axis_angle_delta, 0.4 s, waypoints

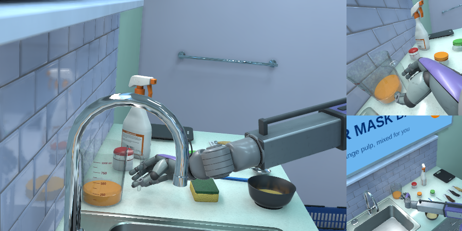R 693 546 974, 70 48 -53, 57 -82 0, 47, tips 15 17 122, 21 79 123, 4 78 123, -12 79 119, -28 80 107. Camera 158 1519 1436, 40 -88 -25, -90 -44 9

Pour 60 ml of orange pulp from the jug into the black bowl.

position: -0.1 0.1 0.0; gripper: 3.4; thumb: 0.0 0.5 0.0; index: 0.0 -0.8 0.0; middle: 0.0 -0.9 0.0; ring: 0.0 -0.9 0.0; little: 0.0 -0.8 0.1
